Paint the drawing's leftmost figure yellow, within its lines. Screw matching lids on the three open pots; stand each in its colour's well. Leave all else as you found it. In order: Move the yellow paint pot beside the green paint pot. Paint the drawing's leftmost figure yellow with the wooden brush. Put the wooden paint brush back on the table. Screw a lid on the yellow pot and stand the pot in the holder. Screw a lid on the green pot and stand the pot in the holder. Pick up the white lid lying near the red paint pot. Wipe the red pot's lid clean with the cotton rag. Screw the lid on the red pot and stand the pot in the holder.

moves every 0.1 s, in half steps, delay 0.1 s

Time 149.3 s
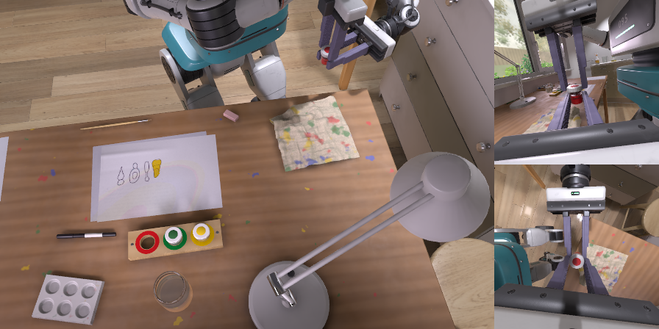C562 R547681423499600501518501402035e484616381 L544687421414500448448502586029e614660525

R502500499496608498500
R501500497495608499500
R501500497496610500500e495462519
R501500497496608500500 L498502501
R501500497496608500500
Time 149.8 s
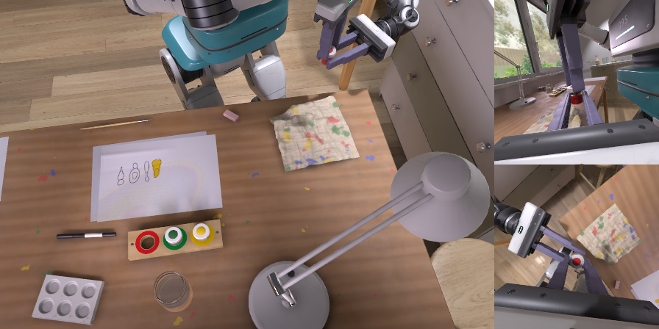C562 R547681423500600502425501434035e482608384 L544687421414499448448501586029e614660525

R501502497496608500500
R499500498497608502500
R499500498498608501500
R501500497498602501500
R500500496498566501500
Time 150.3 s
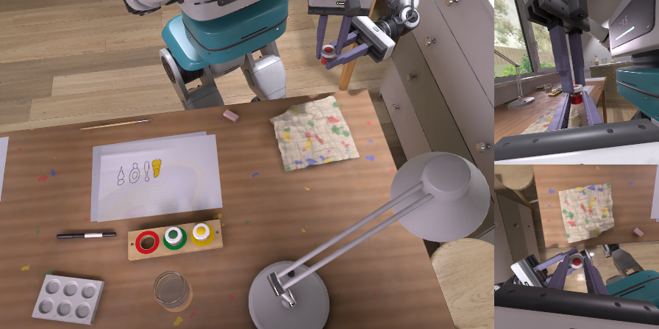C562 R547681423501600501403501526035e480600389 L544687421414500450450499586029e614660524

R501500497498526501500
hold
hold
L502500499499494498523
hold
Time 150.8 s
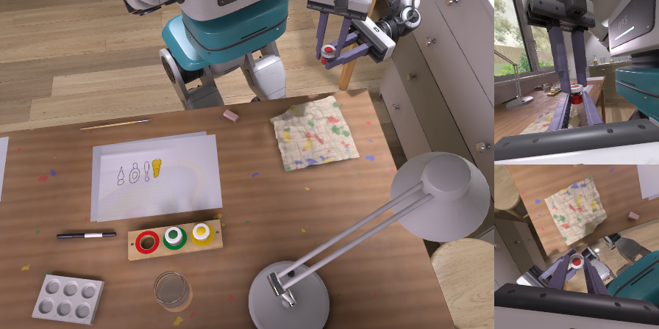C562 R547681423500600500406500535035e481599390 L544687421413500450450499587028e614660524

hold
hold
hold
hold
R498500501500500500500
